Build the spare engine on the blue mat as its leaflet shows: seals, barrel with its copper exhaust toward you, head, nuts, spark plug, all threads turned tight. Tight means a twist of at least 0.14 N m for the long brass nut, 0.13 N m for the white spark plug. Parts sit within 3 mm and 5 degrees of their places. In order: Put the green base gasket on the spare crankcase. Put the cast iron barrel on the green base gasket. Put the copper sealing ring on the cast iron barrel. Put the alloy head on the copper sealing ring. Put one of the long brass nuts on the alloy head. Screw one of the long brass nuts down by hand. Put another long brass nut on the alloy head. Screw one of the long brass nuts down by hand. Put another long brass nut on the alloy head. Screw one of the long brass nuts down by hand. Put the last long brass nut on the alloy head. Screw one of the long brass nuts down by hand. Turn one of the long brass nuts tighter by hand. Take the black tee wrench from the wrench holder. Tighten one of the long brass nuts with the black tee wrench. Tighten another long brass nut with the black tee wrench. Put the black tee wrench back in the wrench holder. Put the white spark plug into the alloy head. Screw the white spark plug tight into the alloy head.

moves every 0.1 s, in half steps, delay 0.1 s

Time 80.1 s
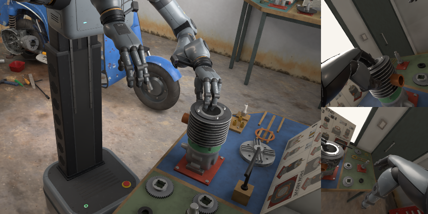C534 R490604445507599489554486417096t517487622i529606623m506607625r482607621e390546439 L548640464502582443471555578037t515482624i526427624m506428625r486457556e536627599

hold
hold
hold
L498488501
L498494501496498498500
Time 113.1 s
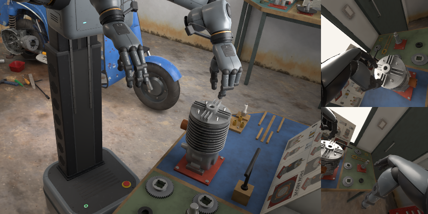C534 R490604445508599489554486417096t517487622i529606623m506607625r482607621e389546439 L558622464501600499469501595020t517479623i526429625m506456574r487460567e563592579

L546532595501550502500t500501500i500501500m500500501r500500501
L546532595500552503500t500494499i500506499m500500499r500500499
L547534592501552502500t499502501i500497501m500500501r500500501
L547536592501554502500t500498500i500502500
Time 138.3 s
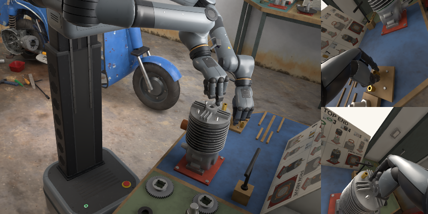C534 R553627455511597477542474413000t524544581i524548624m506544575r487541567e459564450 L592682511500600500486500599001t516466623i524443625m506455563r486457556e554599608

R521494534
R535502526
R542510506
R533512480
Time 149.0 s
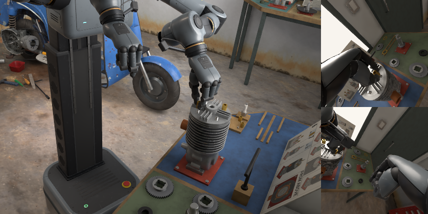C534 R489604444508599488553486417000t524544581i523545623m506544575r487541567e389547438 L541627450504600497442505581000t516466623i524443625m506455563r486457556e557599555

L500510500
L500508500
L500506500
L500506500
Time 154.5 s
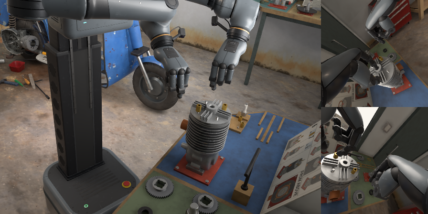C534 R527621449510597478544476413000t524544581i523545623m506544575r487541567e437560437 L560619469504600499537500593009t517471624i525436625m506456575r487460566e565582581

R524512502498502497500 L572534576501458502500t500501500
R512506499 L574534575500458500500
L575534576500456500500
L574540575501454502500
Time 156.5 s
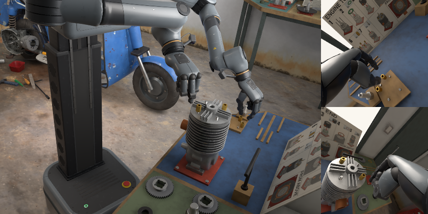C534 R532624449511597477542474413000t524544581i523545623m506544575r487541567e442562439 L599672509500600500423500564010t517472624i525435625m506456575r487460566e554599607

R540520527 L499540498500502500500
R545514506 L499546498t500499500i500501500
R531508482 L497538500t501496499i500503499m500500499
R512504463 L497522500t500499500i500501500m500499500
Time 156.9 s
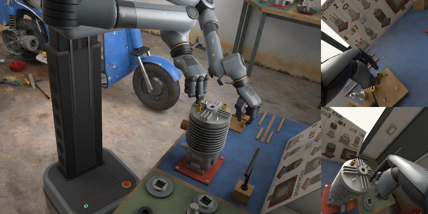C534 R541628453511597477542474413000t524544581i523545623m506544575r487541567e449564443 L599681509500600500423500564009t517472624i525436625m506456575r487460566e552604605

R490502463 L497508500t500497500i500501500m500500499
R474500475 L499502498t500494499i499504499m500500498r500500498
R464500492 Lt500501500i500499500m500500501r500500501
R468498517i500498500 Li500498501m500500501r500500501
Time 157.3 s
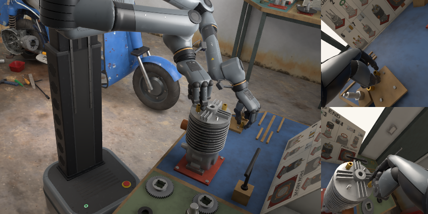C534 R539628447511597477542474413000t524544581i524549624m506544575r487541567e445564440 L599683509500600500423500564003t517467623i525439624m506456573r487460566e552605605

R479492536i500498499
R496488545i500497499 L500498503t500498500i500501500
R523494538i500495498 Lt500496500i500505500
R542504513i500498499 L504502505t500496500
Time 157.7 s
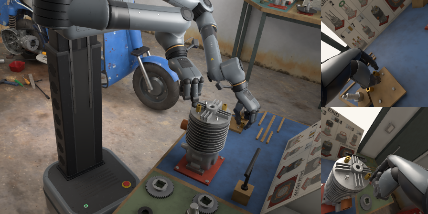C534 R536627453512597477542474413000t524544581i524548624m506544575r487541567e447563442 L598683508500600500423500564006t517469623i525437625m506456575r487460567e552605605

R534508482i500499500 Lt500496500i500504500
R513506460i500501500 Lt500496500i500505500
R487502460 L495498496t500499499i500503499
R472500476 L496498498t501495498i500506497m500500498r500500498
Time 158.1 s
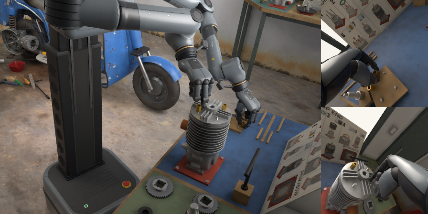C534 R542628449511597477542474413000t523544581i523547624m506544575r487541567e448564442 L599683509500600500423500564001t517466624i525441626m506456575r487460567e552605605

R466500498 Lt501491497i499510496m500500497r500500497
R470498520 Li499509497m500500497
R482494539 Lt502491497m500500497r500500497
R496490548 Lt502490498m500500497r500500497
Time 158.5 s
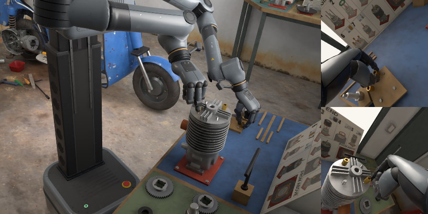C534 R536628448511597477542474413000t524544581i524549624m506544575r487541567e444563440 L599683508500600500423500564000t516466623i524443625m506456572r487460564e552605605

R522494536i500499500 Lm500500497r500500497
R540504510 Lm500500497r500500497
R536508481 L503502500
R513506460 L499500498t503491497i499510496m500500497r500499497
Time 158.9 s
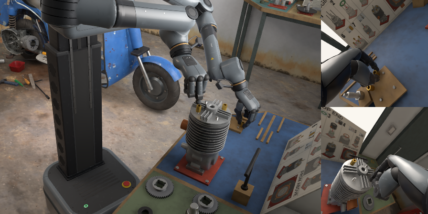C534 R541628453511597477542474413000t524544581i524548624m506544575r487541567e450564443 L599683509500600500423500564000t516465623i524442625m506456568r487459560e552605605

R487502462i500499500
R473498478 Lm500500497r500499498
R469500498 L500496500
R472498519 L500494500
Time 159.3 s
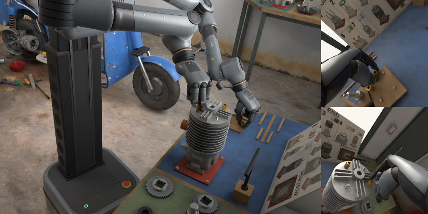C534 R538628446512597477542474413000t524544581i524550625m506544575r487541567e445563440 L599683509500600500423500564000t516466623i524443624m506456564r487458558e552605605

R483494538e500500500 L501494502t503491497i499509497m500499499r500499499
R499490546e516504508
R524496535
R542502509i500497499
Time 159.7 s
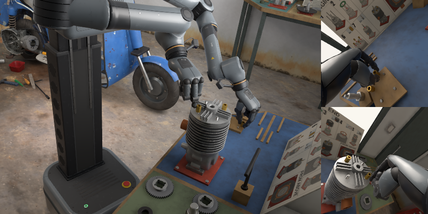C534 R536627453512597477542474413000t524544581i524548624m506544575r487541567e447564442 L599682508500600500423500564000t516465623i524442625m506455563r486457557e552604605

R534508482i500499500
R514506462
R488502461
R472498476
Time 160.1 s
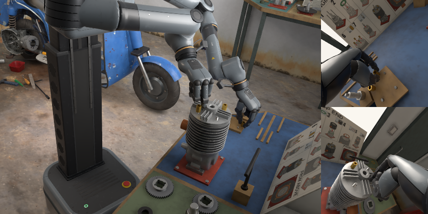C534 R542629449511597477542474413000t524544581i523547624m506544575r487541567e447564442 L599682509500600500423500564000t516465623i524442625m506455563r486457556e552604606

R468498497
R472498519
R482494536i500496499
R498490547
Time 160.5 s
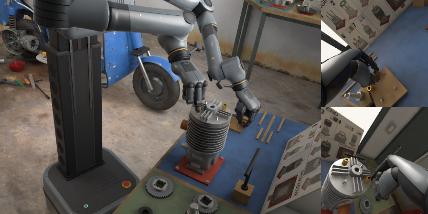C534 R536628448511597477542474413000t524544581i524550625m506544575r487541567e444563440 L599682508500600500423500564000t516465623i524442625m506455563r486457556e552604605

R522494536i500495498
R541504512i500498499 L501500502
R534508482
R513506460i500502501
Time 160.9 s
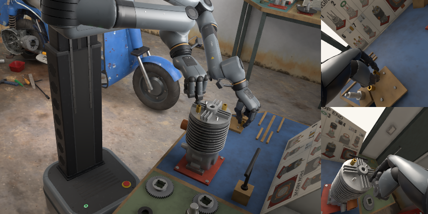C534 R541628453511597477542474413000t524544581i523545623m506544575r487541567e450564443 L599682509500600500423500564000t516465623i524442625m506455563r486457556e552604606

R488502461i500501501
R472498476i500501500
R466498498i500499500
R470498520i500498499
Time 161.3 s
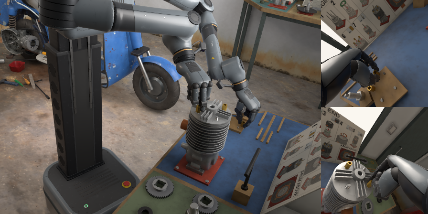C534 R539628446511597477542474413000t524544581i524550625m506544575r487541567e445563440 L599682509500600500423500564000t516465623i524442625m506455563r486457556e552604605

R482494536i500499500
R498490544i500497499
R524496535i500495499
R546502515i500496499
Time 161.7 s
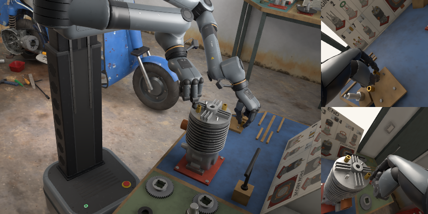C534 R535627452512597477542474413000t524544581i524550625m506544575r487541567e447563442 L598682508500600500423500564000t516465623i524442625m506455563r486457556e552604605

R536508485i500497499 L502502503
R514504462i500498499
R487502460i500499500e476506485 L496498495
R471500474
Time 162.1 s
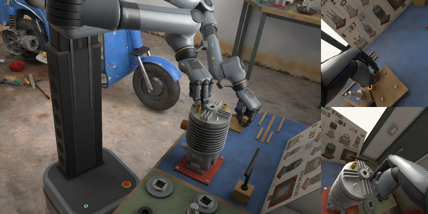C534 R542629449511597477542474413000t524544581i523547624m506544575r487541567e448564442 L599682509500600500423500564000t516465623i524442625m506455563r486457556e552604606

R466500498i500501500
R472498519i500498499
R482492536i500494498 Lt504491498i499510496
R498488544i499493498
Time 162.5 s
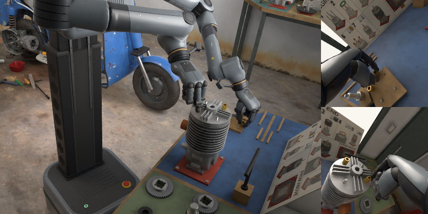C534 R536629448511597477542474413000t524544581i524553626m506544575r487541567e444563440 L599682508500600500423500564000t516465623i524442625m506455563r486457556e552604605

R524494535i499492497
R541504512
R535508484i500499500 L504502502
R514506462i500502501 L502500499
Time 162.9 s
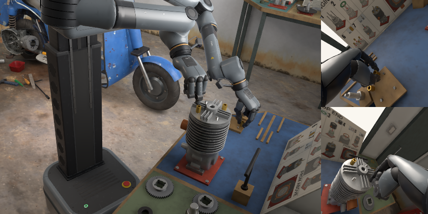C534 R541628453511597477542474413000t524544581i523545623m506544575r487541567e449564443 L599682509500600500423500564001t518466623i524443624m506455563r486457556e552604605

R488502461
R474498475i500499500
R468498497i500499500
R468498517i500497499
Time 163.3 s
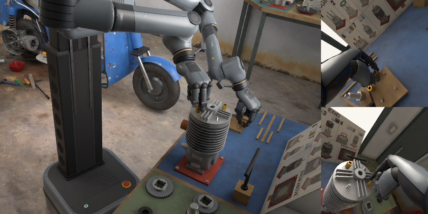C534 R539629446511597477542474413000t524544581i524549625m506544575r487541567e445564440 L599682509500600500423500564001t518466623i524443624m506455563r486457556e552604605

R470494517 L498500501
R474488512
R484490505i500497499
Ri500499500 Lt501490497i499509497
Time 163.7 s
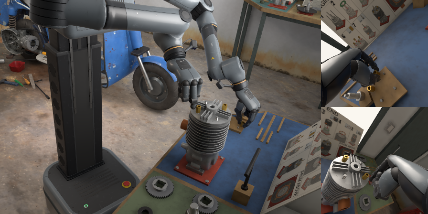C534 R533627449512597477542474413000t524544581i524548624m506544575r487541567e442562439 L599682509500600500423500564001t518466623i524443624m506455563r486457556e552604605

hold
hold
R510498520
R524496535
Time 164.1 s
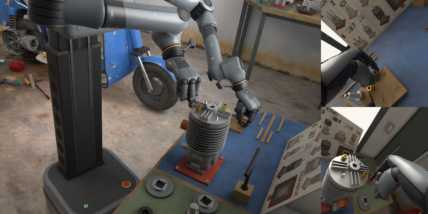C534 R533627449511597477542474413000t524544581i524548624m506544575r487541567e443562439 L599682509500600500423500564001t516466623i524442625m506455563r486457556e552604605

R536504525
R544512505
R533512480
R514506462500500500500
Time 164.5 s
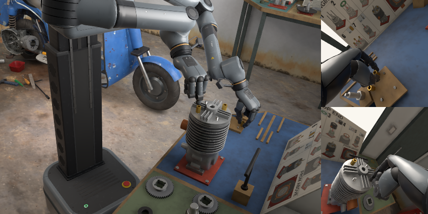C534 R541628453511597477542474413000t524544581i524548624m506544575r487541567e450564443 L599682509500600500423500564001t516466623i524442625m506455563r486457556e552604605

R490502463
R472500476
R468500497e478502487
R470498517e487504492
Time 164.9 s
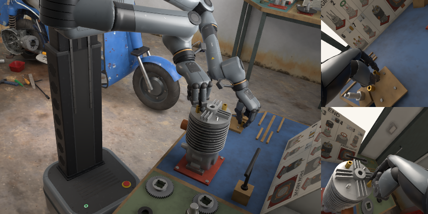C534 R539629446511597477542474413000t524544581i524549625m506544575r487541567e445564440 L599682509500600500423500564001t516466623i524442625m506455563r486457556e552604605

R482492536i500496499
R498488547i500495498
R524494535i500495498
R541504512 L502500503
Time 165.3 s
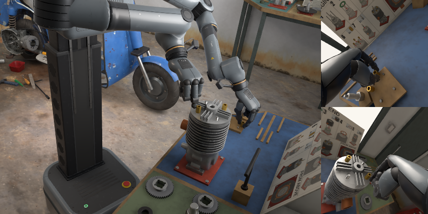C534 R536628453511597477542474413000t524544581i523546623m506544575r487541567e447564442 L598682508500600500423500564001t516466623i524442625m506455563r486457556e552604605

R533508480i500501500
R513504460
R488502461i500502501 L498498497
R474500475i500504502
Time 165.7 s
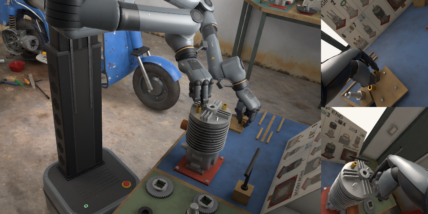C534 R542629449511597477542474413000t524544581i523546623m506544575r487541567e448565442 L599682509500600500423500564001t516466623i524442625m506455563r486457556e552604606

R466500495
R469498518
R481494534i500496499
R498490544
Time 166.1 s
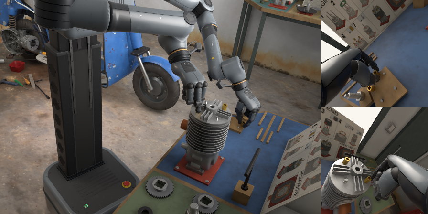C534 R535629448511597477542474413000t524544581i524553626m506544575r487541567e444563440 L599682508500600500423500564001t516466623i524442625m506455563r486457556e552604605

R524494535i500494498
R545502514i500495498 L502502503
R535506484i500498499
R514504462
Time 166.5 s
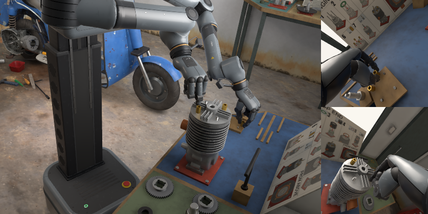C534 R541629453511597476542474413000t524544581i523546623m506544575r487541567e450564443 L599682509500600500423500564001t516466623i524442625m506455563r486457556e552604605

R487502460i500502501
R472500473i500502501
R466500495i500501500 L497498500
R472498519i500497499 Lt503491497i499509497
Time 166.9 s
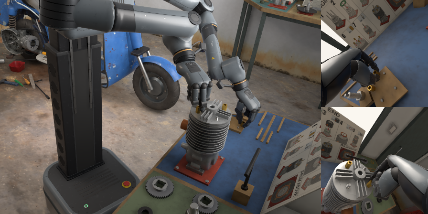C534 R538629446511597477542474413000t524544581i524549625m506544575r487541567e445564440 L599682509500600500423500564000t517465623i524444624m506455563r486457556e552604605

R483494538
R499490546
R522494533i500496499
R540504510i500498499
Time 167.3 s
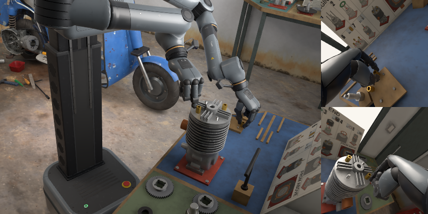C534 R536628453511597477542474413000t524544581i524548624m506544575r487541567e447563442 L598682508500600500423500564000t517465623i524442625m506455563r486457556e552604605

R533508480i500499500
R514504459e494512495
R488502461i500499500
R474500475i500499500
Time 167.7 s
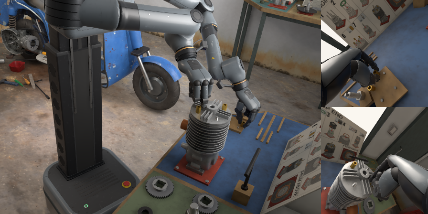C534 R542629449511597477542474413000t524544581i523547624m506544575r487541567e448565442 L599682509500600500423500564000t517465623i524442625m506455563r486457556e552604605

R466498495i500499500
R470498520
R480494537i500496499
R498490544i500495498
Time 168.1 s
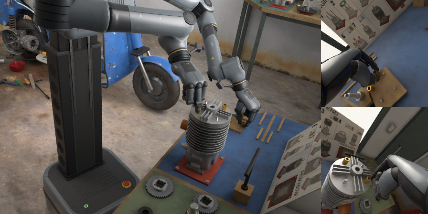C534 R535629448511597477542474413000t524544581i524552625m506544575r487541567e444564440 L599682508500600500423500564000t517465623i524442625m506455563r486457556e552604605

R524494535i500494498
R540502510i500498499 L502498503
R534506482i500499500 L501488502
R513504460i500501500 L500474497
